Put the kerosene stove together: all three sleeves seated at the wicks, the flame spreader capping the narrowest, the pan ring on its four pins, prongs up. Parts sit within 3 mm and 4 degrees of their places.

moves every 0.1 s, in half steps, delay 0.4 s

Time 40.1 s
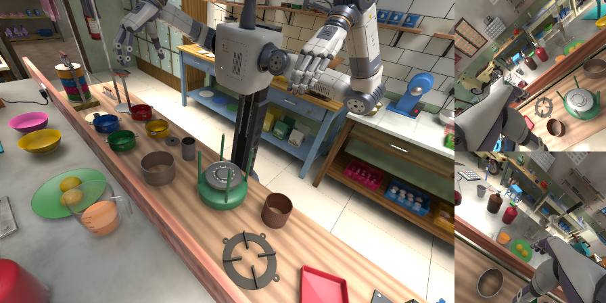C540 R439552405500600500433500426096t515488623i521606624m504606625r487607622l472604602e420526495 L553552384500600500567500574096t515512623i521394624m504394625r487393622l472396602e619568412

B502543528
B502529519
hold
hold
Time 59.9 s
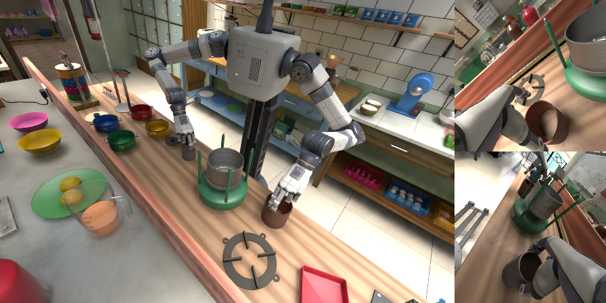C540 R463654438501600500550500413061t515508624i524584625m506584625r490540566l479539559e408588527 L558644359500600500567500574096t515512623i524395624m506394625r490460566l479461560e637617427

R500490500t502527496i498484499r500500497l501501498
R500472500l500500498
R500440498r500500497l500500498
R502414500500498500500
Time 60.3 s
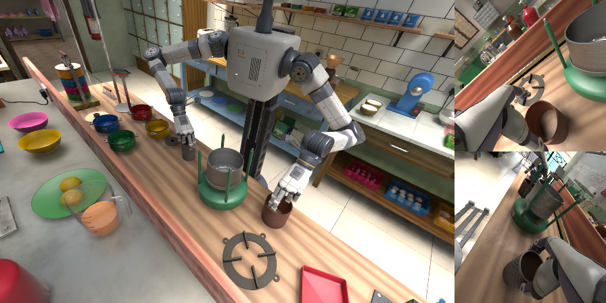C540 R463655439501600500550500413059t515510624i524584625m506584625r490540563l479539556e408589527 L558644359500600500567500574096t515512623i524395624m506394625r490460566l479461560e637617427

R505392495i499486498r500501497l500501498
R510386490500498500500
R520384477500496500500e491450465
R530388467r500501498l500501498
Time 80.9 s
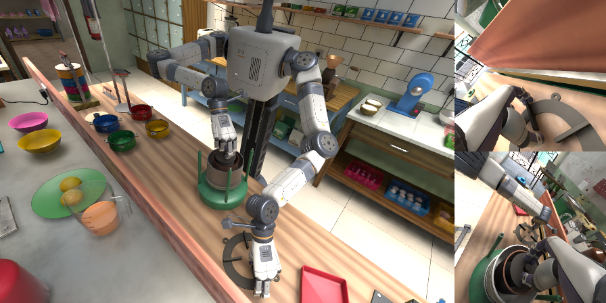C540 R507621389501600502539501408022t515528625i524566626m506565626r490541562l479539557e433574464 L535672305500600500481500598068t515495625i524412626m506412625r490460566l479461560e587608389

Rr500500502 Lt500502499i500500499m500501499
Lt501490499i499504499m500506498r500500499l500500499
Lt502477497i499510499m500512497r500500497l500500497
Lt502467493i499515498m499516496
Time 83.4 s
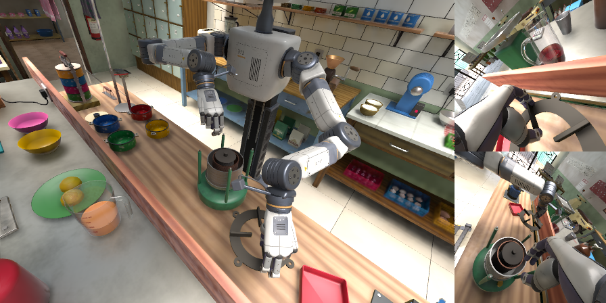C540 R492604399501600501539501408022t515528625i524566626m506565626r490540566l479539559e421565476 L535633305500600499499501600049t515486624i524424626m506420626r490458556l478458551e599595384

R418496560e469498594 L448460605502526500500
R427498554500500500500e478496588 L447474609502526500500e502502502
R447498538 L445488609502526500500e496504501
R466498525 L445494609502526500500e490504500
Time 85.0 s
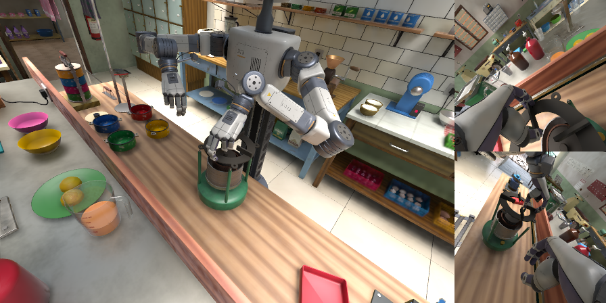C540 R459603424500600500540500408022t515528625i524566626m506565626r490540566l479539559e405567514 L500608374499600498559502581049t515486624i524424626m506420626r490458556l478458551e590595382

hold
L498508500
L498516502500498498500
L498522502i497517496m500522492r500499500
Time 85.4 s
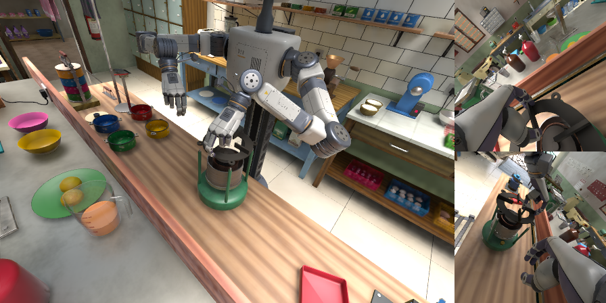C540 R459603423500600500540500408022t515528625i524566626m506565626r490540566l479539559e405567514 L499608377498600499561502580049t515486624i524424626m506420626r490458556l478458551e589595382

L498520502498498498500
L498518502
L500516502500500498500
L500514502e506498499
L500514500
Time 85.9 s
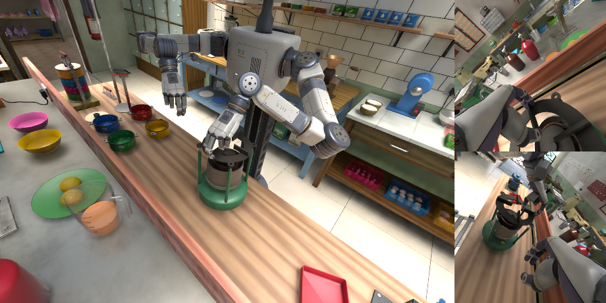C540 R459603423500600500540500408022t515528625i524566626m506565626r490540566l479539559e405567514 L499611377499600498560502580049t515486624i524424626m506420626r490457556l478458551e589596383

L500512500
L502510500
L502506500
hold
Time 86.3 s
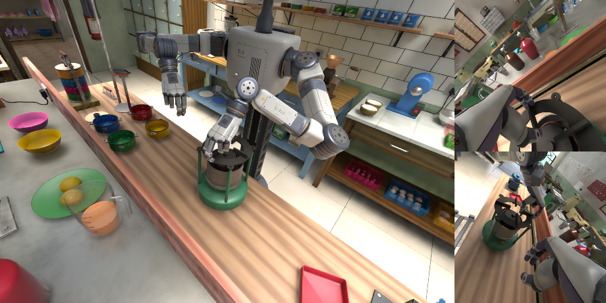C540 R459603423500600500540500408022t515528625i524566626m506565626r490540566l479539559e405567514 L498615377500600497560502580049t515486624i524424626m506421626r490457556l478458551e590597383

hold
L500502500500500500500t501483498i499508499m501511497
Lt500499500i500499500m500501500
Lt500502500i500498500m500498500
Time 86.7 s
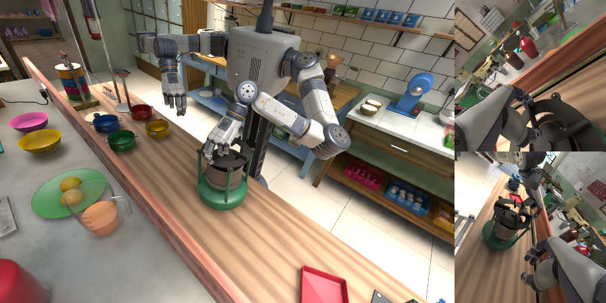C540 R459603424500600500540500408022t515528625i524566626m506565626r490540566l479539559e405567514 L498616377500600497560502580049t515486624i524424626m506421626r490457556l478458551e591598384

Lt500504500i500495500m500495500
Lt500510500i500488500m500489500r500501502l500501501
Li500486499m500487499r500504503l501503503
Lt500505500i500487499m501490499r500501505l500501504
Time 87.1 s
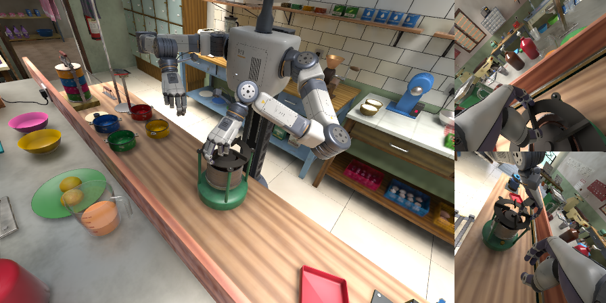C540 R459603424500600500540500408022t515528625i524566626m506565626r490540566l479539559e405567514 L498616377499600497560503580050t515487625i524423626m506420626r490457556l478458551e591598384

Li500496499m501500499r500501504l500501503
L500492500t500499500i500502500m501504500r500498505l500499504
L500480500t500499500r500501505l501501504
L500460500502500500500t500499500m500502500l501501504
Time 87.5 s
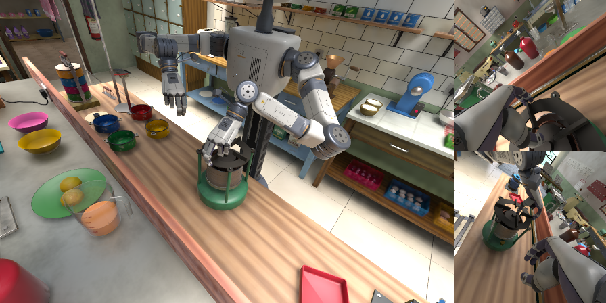C540 R459603424500600500540500408022t515528625i524566626m506565626r490540566l479539559e405567514 L499617377499600497560503580071t515496625i524411625m506409626r490459558l478460553e591598384

L502438500504500499500r500501503
L513422501
L532418506504500499500
L557426509t500512500i500488500m500488500e538450488
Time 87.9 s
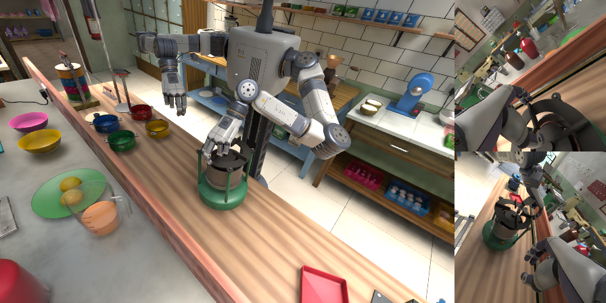C540 R459603424500600500540500408022t515528625i524566626m506565626r490540566l479539559e405567514 L499613377499600498560502580069t515495625i524411625m507411625r490460565l478461558e590597383

L584440511t500517498i500486500m500483500e576442494
L601452514t500514498e599448506
L603462515i500494499e602462518
L584470513
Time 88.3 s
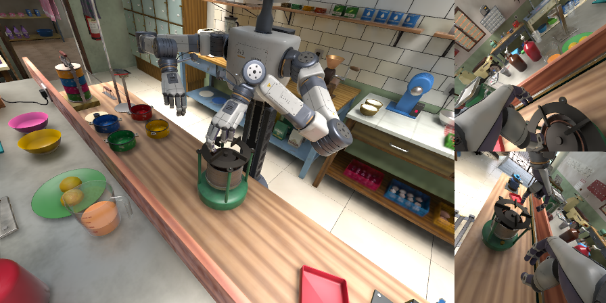C540 R458603424500600500540500408022t515528625i524566626m506565626r490540566l479539559e405567514 L504599378500600500560500580073t515497625i524409625m507409625r490460566l479461559e590590380

L557480509t500501500
R498500500 L529490504i500499500
L513496501
hold
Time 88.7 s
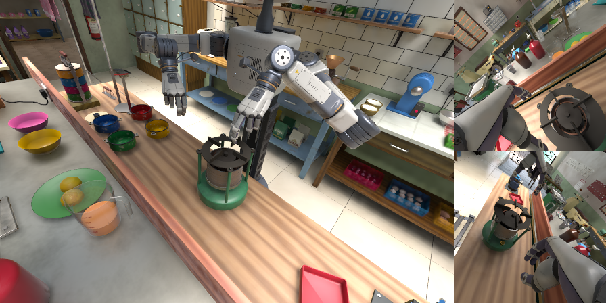C540 R459603424500600500540500408022t515528625i524566626m506565626r490540566l479539559e405567514 L522590380500600500560501580096t515511623i524396625m507395625r490460566l479461559e609581383

hold
hold
hold
hold
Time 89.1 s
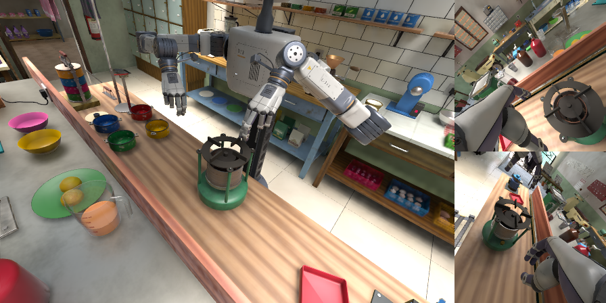C540 R459603424500600500540500408022t515528625i524566626m506565626r490540566l479539559e405567514 L526589381500600500560500580096t515512623i524395624m507395625r490460566l479461559e613580384

hold
hold
hold
hold
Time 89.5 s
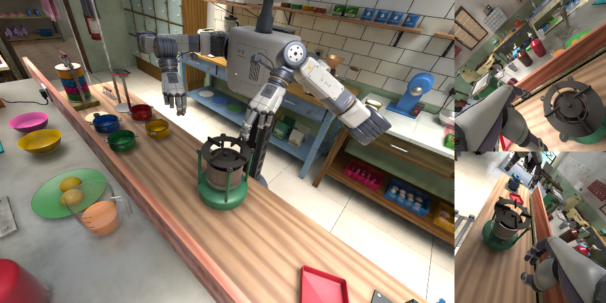C540 R459603424500600500540500408022t515528625i524566626m506565626r490540566l479539559e405567514 L526589381500600500560500580096t515512623i524395625m507395625r490460566l479461559e613580384

hold
hold
hold
hold
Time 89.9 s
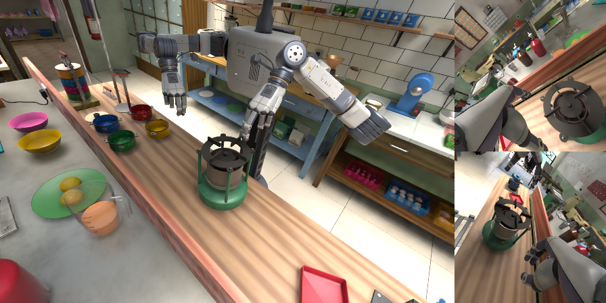C540 R459603424500600500540500408022t515528625i524566626m506565626r490540566l479539559e405567514 L526589381500600500560500580096t515512623i524395625m507395625r490460566l479461559e613580384

done
